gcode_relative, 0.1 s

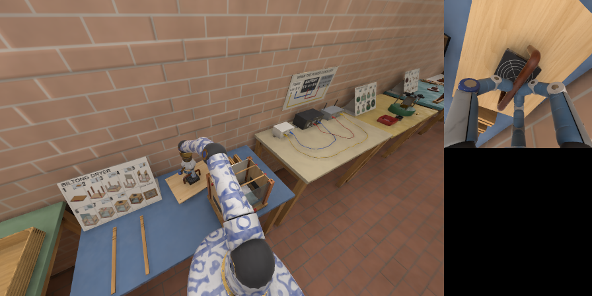R 672 4 809, 1 -1 -100, 99 17 1, 7, tips 0 -17 132, 3 6 132, -8 6 131. Base. Camera 15 112 1616, 66 -35 -67, -47 -88 0

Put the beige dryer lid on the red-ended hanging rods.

G91 G1 X0.1 Y0.5 Z1.1 A0.0 B0.0 C0.0 S5.2
